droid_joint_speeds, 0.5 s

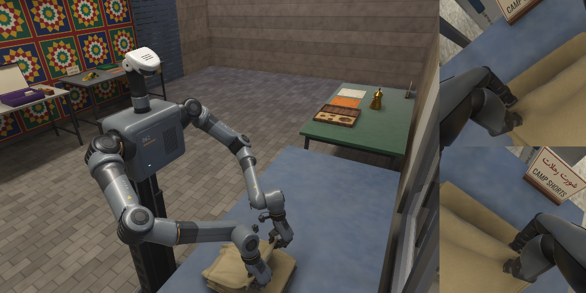R joints 60 33 -83 79 58 -58 65, 586 -48 133, -40 4 -92, 92 5 -40, 4, tips 15 30 124, 24 49 125, 6 53 125, -13 49 122. L joints 37 36 -55 85 40 -70 56, 576 134 130, -37 -7 -92, -92 -5 38, 3, tips 15 -31 124, 24 -50 125, 6 -51 125, -13 -49 122. Torso joints 848. Base. Camera 915 -631 1071, -54 69 -49, 80 59 -5

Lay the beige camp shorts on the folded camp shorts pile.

[0.00, -0.25, -0.01, -0.47, 0.02, 0.18, -0.18, 1.00, 0.000, 0.000, 0.000, 0.000, 0.000, 0.000, 0.000, 0.000, 0.000, 0.000, 0.000, 0.000, 0.11, -0.18, -0.05, -0.43, -0.02, 0.23, -0.12, 1.00, 0.000, 0.000, 0.000, 0.000, 0.000, 0.000, 0.000, 0.000, 0.000, 0.000, 0.000, 0.000, 0.000, 0.000, 0.000, 0.000]
